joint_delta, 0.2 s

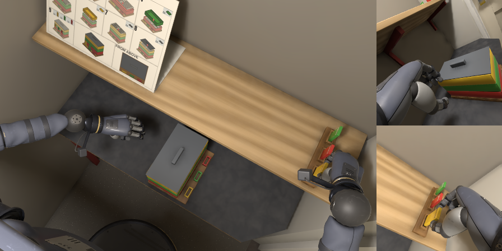R joints 37 54 -14 100 53 -78 18, 591 -392 1251, 10 7 -99, 99 0 10, 15, tips 15 26 124, 15 67 125, 7 44 65, -10 42 58, -22 41 53. L joints 18 51 -53 91 118 -22 -80, 470 169 954, 22 -34 -91, -49 77 -41, 37, tips 15 -21 124, 21 -73 125, 4 -73 125, -13 -73 122, -28 -75 109. Torso joints 930. Base. Camera 226 -166 2115, 31 16 -94, 51 -86 3

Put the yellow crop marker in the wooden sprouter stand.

R518499497500502484501485t500508498i501493498m500500501r500500501l501500500 Lt500500500i500500500m500500500r500500500l500500500 B500500500
